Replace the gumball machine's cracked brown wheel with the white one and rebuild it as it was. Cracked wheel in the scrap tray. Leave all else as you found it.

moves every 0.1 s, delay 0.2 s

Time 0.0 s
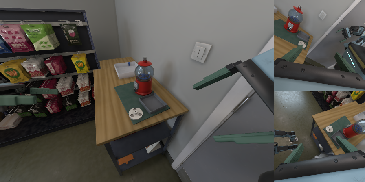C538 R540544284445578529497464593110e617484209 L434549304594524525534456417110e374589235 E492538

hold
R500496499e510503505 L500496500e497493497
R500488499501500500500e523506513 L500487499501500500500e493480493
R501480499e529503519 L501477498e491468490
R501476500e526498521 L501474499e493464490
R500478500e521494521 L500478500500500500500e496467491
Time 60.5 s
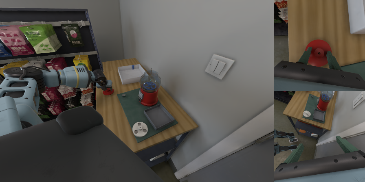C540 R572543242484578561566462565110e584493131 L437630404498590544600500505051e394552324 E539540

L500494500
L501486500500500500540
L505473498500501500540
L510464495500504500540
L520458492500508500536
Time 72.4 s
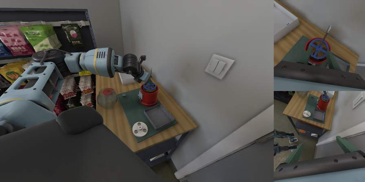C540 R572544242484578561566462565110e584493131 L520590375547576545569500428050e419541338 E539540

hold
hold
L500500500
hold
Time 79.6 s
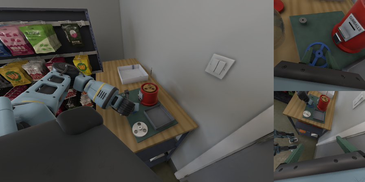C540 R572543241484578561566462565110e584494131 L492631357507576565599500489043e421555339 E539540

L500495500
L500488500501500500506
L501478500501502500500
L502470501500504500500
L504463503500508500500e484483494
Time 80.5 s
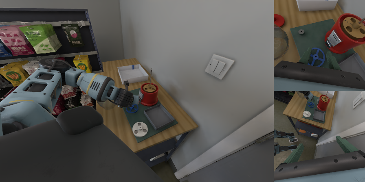C540 R573544242484578561566462565110e584494131 L494614359515575564597500477049e414548337 E539540

L521472513500518500500
L525477515500517500500
L528478517501517500500
L528483517500517501500
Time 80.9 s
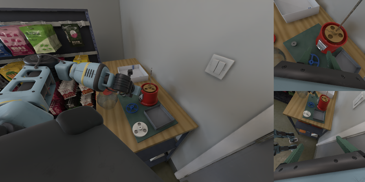C540 R572544242484578561566462565110e584493131 L502600363531576557588500453049e410543335 E539540

L527487517500515500500
L525497517500511500500e516493506
L523507516500508500500
L516510512
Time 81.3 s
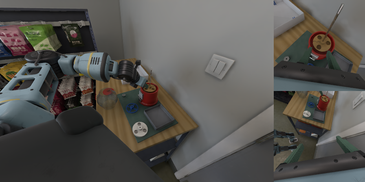C540 R572543242484578561566462565110e584494131 L514593371544576548574500433049e414540336 E539540

L508511507
L503504503
hold
L500501500
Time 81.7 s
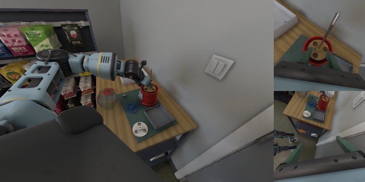C540 R573544242484578561566462565110e584493131 L521597376547576545569500428049e421540339 E539540

hold
hold
hold
L502502501500500500490
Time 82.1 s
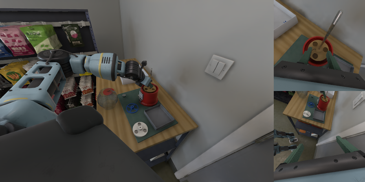C540 R573544242484578561566462565110e584493132 L521597377547575545570500428049e421541339 E539540

L504506504
L507511507
L509514509
L508513507
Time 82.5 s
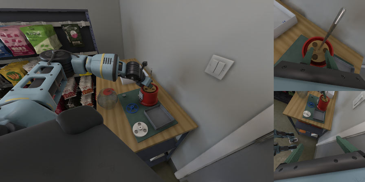C540 R573544242484578561566462565110e584493132 L523599378547575545569500428039e422541340 E539540

L505508505
L502503502
L501501500
hold
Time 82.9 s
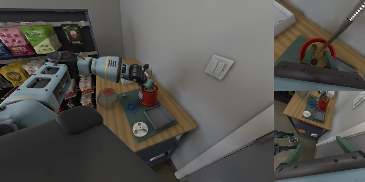C540 R573544242484578561566462565110e584493132 L525604381547576545570500428039e426543341 E539540

L500500500500500500461
hold
hold
hold
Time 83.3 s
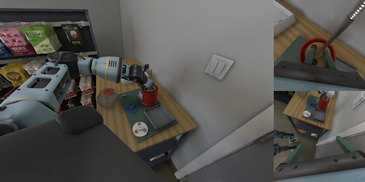C540 R573544242484578561566462565110e584493132 L525604380547576545570500428025e426543341 E539540

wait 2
L500495500
L500490500
L500481500
L500473500e496486498
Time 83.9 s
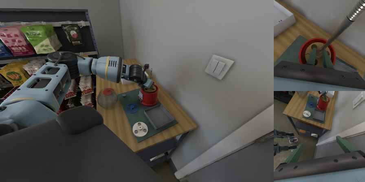C540 R573544242484578561566462565110e584493132 L525603380547575545570500428021e426543341 E539540

L500463500
L500460500
L500456500
L499458500
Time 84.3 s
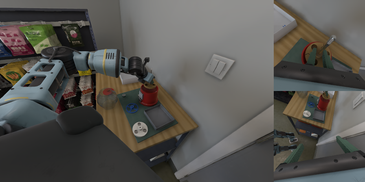C540 R572544242484578561566462565110e584493131 L525591380547575545570500428021e425537340 E539540

L500458501e500483497
Re500501500 L500459500e502482497
L500461500
L499470500500500501500
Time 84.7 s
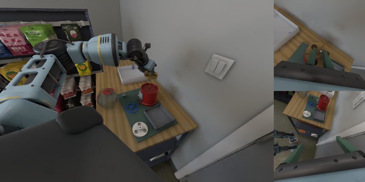C540 R573544242484578561566462565110e584493131 L525573381547576545570499428021e425532339 E539540

L500474500
L500486500
hold
hold
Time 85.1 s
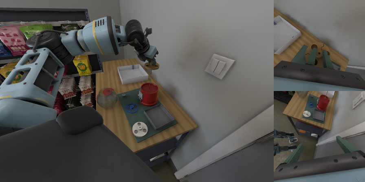C540 R572543242484578561566462565110e584494131 L525559381547576545570500428021e425526338 E539540

L500500500
hold
hold
L502500495
L503499488500501500500
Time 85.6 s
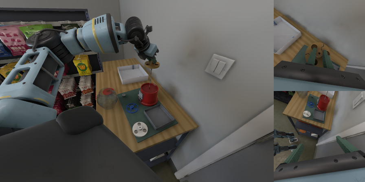C540 R572543242484578561566462565110e584494131 L525557381547576545570500428021e426525337 E539540

L506499476
L509499466
L512502456500501500500e506492499
L513506451e509490499
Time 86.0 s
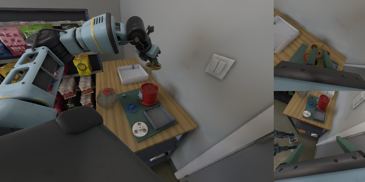C540 R572543242484578561566462565110e584494131 L527557373548575545569500428021e426525337 E539540

L513516451500501500500e510494501
L512526457500502500500e513500503
L510538466e515507505
L508546475500502500500e514512506
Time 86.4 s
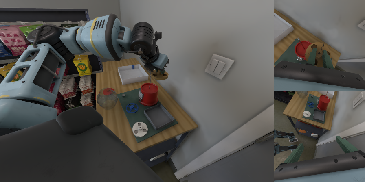C540 R572543242484578561566462565110e584494131 L533561353548575545568500427021e429522337 E539540

L505550484
L504552489
L503553492499501499500
L503554493e511525506
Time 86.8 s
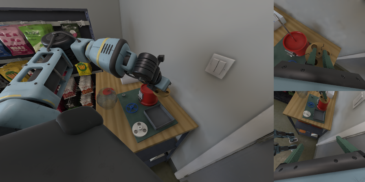C540 R572543241484578561566462565110e583494131 L535581343549575544566500425021e435526340 E539540

L503554493500502500500e512525505
L503553493e514527504
L502552494500501500500e512529503
L502549496e511529502
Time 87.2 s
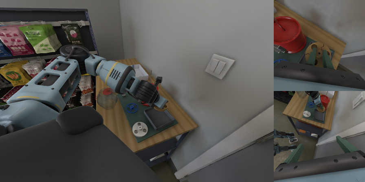C540 R572543242484578561566462565110e584494131 L537604340550576542565500424021e440538343 E539540

L501540498e508524501
L500529499e505517500
L500518500e503511500
L500511500e502507500
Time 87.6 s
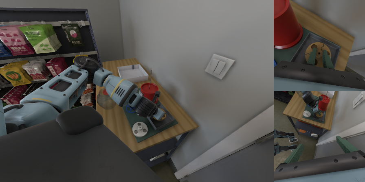C540 R572543242484578561566462565110e584493131 L537624338550576542564500423021e445550343 E539540

L500506500e500503500
hold
hold
hold
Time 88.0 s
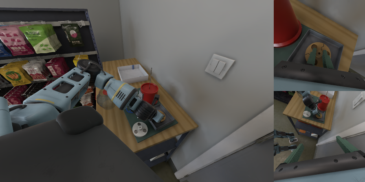C540 R572543242484578561566462565110e584494131 L537628338550575542564500423021e446553343 E539540

L500500500500500500522
hold
hold
hold
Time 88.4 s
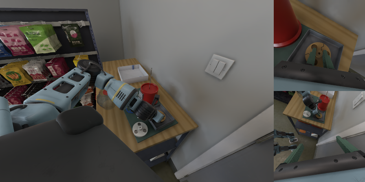C540 R572544242484578561566462565110e584493131 L537628338550576542564500423030e446553343 E539540

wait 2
L500495500
L499488500500501500506
L497480498500502500500
L495476496500505500500e488484500
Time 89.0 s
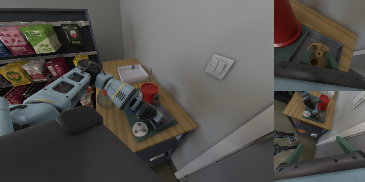C540 R572544242484578561566462565110e584493131 L537627338550576542564500423043e446553343 E539540

L492481493500509500500e483485499
L487490490500513500500e475489498
L484495488500516500500
L482498487500517501500
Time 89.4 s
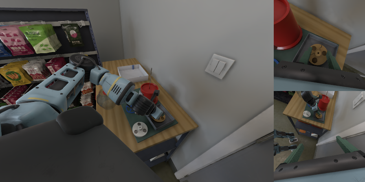C540 R572543241484578561566462565110e584494131 L535619336553576538558500419049e440547343 E539540

L482499487500517501500
L482500485500518501500e468505492
L482500485500518500500e466506491
L481500486500518500500e468503490
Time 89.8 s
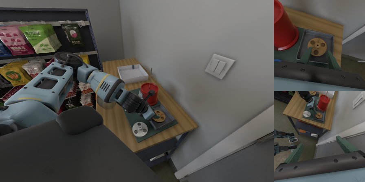C540 R572543241484578561566462565110e584494131 L528617331561576524537500407049e428544341 E539540

L480499486500519501500e470501489
L481499486500519501500e473503488
L481499485500518501500e476501489
L481500485501518500500e478501489
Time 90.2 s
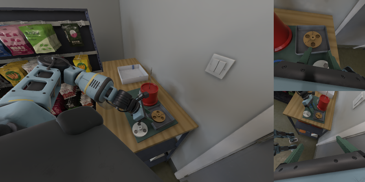C540 R572543241484578561566462565110e584494131 L520616324565576507511500401049e414546337 E539540

L481500486500518500500e479505488
L482499487500517500500e482504489
L485505489500514501500
L490509492500510501500
